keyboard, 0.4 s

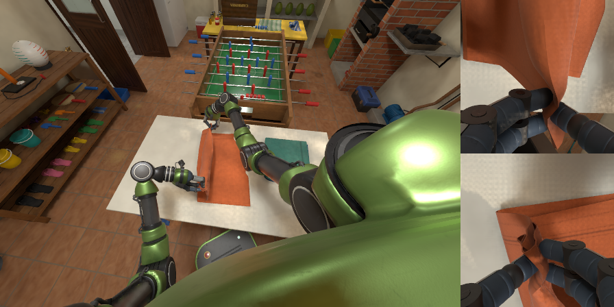R -124 729 655, -20 98 2, 97 20 -14, 0, tips 0 -6 145, 12 10 146, -12 11 146. L -139 662 234, 49 87 -5, 86 -48 16, 0, tips 0 17 142, 12 4 144, -12 4 143. Base. Head -26 57. Camera 838, 0 85 53, 100 0 0

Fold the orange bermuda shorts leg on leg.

R> d17 f14 s2 i1 j3 L> d30 f27 s2 i2 e2 j7
